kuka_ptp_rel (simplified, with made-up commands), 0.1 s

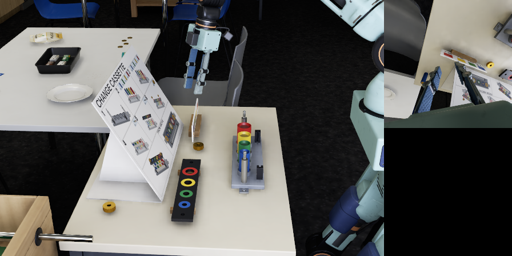R joints 30 51 -20 77 35 56 -101, 531 -364 918, 20 13 -97, -62 78 -2, 44. Torso joints 387. Base. Camera 408 1173 1548, 8 -89 -45, -100 -8 -2

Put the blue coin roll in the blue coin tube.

PTP_REL {A1 0.23, A2 2.81, A3 -0.21, A4 -5.35, A5 0.90, A6 1.44, A7 4.90}
